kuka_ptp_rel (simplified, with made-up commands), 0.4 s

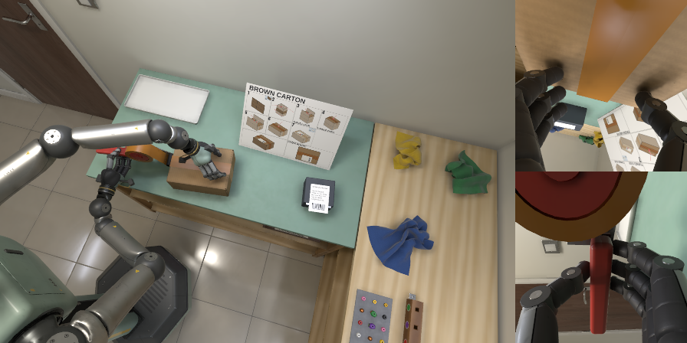R joints 42 -5 -107 81 63 -36 -154, 513 263 116, 86 51 -5, 1 -11 -99, 16, tips 0 -18 144, 23 18 147, 0 15 146, -23 13 145. L joints 89 1 -101 48 -52 12 6, 727 -84 127, 25 -42 -87, 74 67 -11, 77, tips 0 48 145, 23 -48 146, 0 -47 147, -23 -47 147. Torso joints 752. Base. Camera 492 -481 1224, 27 22 -94, 63 -78 0

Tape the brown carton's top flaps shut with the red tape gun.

R: PTP_REL {A1 -0.11, A2 -0.27, A3 -0.13, A4 -0.38, A5 0.43, A6 0.02, A7 -0.48}
R: GRIP(1.0)
R: SET_index({index_x 0.0, index_y -0.9, index_z -0.7})
L: PTP_REL {A1 -0.02, A2 -0.05, A3 -0.03, A4 -0.15, A5 0.01, A6 0.09, A7 -0.07}
L: GRIP(79.5)
L: SET_thumb({thumb_x 0.0, thumb_y 0.7, thumb_z 0.0})
